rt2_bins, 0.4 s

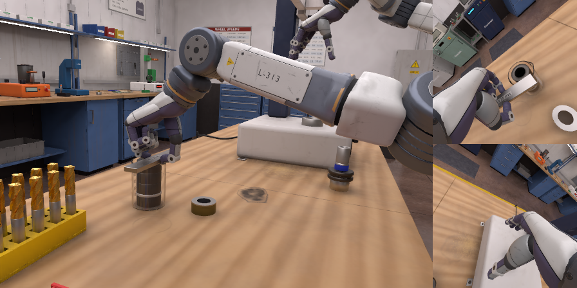R 521 65 340, 0 0 -100, 100 0 0, 96, tips 15 -12 123, 21 106 124, 4 106 125, -13 107 122, -28 104 102. L 566 594 108, 1 0 -100, -96 -30 0, 11, tips 18 -28 107, 18 -64 108, 6 -45 63, -10 -43 56, -22 -42 51. Base. Camera 118 974 268, 61 -76 -20, -77 -63 5

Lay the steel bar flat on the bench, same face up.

0 128 128 128 128 128 128 0 128 128 128 128 128 128 128 128 128 128 128 128 128 128 128 106 111 123 128 128 121 255 128 128 128 128 128 128 128 128 128 128 128 128 128 128 128 128 128 128
